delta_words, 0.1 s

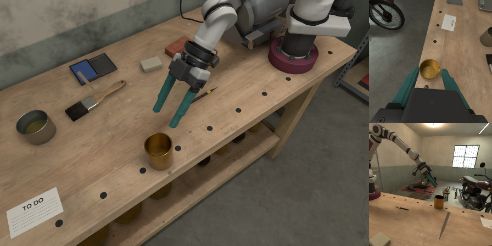R -51 471 360, -47 77 -42, -67 0 75, 50. Camera 650, -1 81 58, 100 2 0

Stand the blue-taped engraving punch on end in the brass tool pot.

R right 1 up 1 away 1 tipaway 0
